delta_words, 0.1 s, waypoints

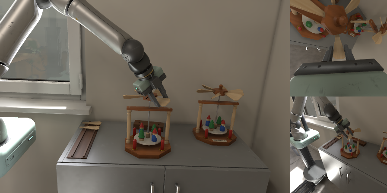R 73 259 831, 50 82 28, 68 -57 47, 34. Camera 492, 1 29 96, 100 -5 0

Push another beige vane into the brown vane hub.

R left 1 down 1 away 3 tipleft 1 close 10
